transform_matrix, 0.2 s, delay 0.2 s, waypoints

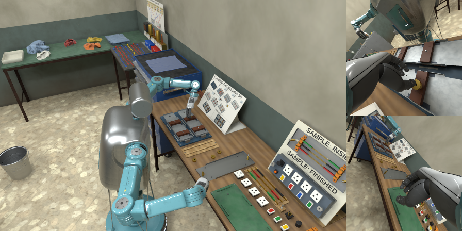R 392 -437 192, 15 21 -97, 55 79 26, 22, tips 15 29 124, 22 65 125, 4 65 125. L 496 353 89, 0 0 -100, 43 90 0, 30, tips 24 -25 124, 25 -70 125, 5 -69 125. Base. Camera 173 -1203 1198, 10 81 -57, 99 -15 -4
right matrix: -0.821 0.551 0.152 0.392 0.571 0.793 0.213 -0.437 -0.003 0.262 -0.965 0.192; gripper: 0.022; thumb: 0.015 0.029 0.124; index: 0.022 0.065 0.125; middle: 0.004 0.065 0.125
left matrix: -0.902 0.432 0.002 0.496 0.432 0.902 0.004 0.353 0.000 0.005 -1.000 0.089; gripper: 0.030; thumb: 0.024 -0.025 0.124; index: 0.025 -0.070 0.125; middle: 0.005 -0.069 0.125
base: 0.000 0.000 0.000

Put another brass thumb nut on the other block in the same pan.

right matrix: -0.828 0.542 0.143 0.391 0.560 0.800 0.214 -0.437 0.002 0.257 -0.966 0.192; gripper: 0.023; index: 0.022 0.066 0.125
left matrix: -0.989 -0.146 0.003 0.480 -0.146 0.989 0.005 0.240 -0.003 0.004 -1.000 0.100; gripper: 0.042; thumb: 0.016 -0.019 0.124; index: 0.024 -0.076 0.125; middle: 0.005 -0.076 0.125
